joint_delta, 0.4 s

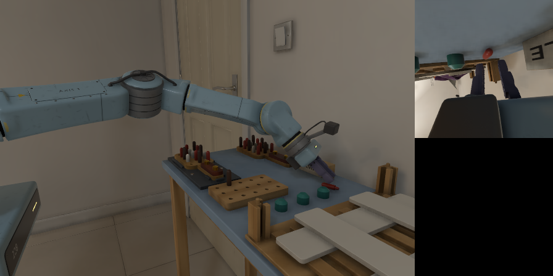R joints -19 83 -64 52 -133 -42 56, 829 -126 32, 42 -58 -70, 81 59 0, 23. Torso joints 498. Base. Camera 342 -554 278, 38 90 -23, 92 -40 -4

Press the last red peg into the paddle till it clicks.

R503512503497505508501501 B500500500
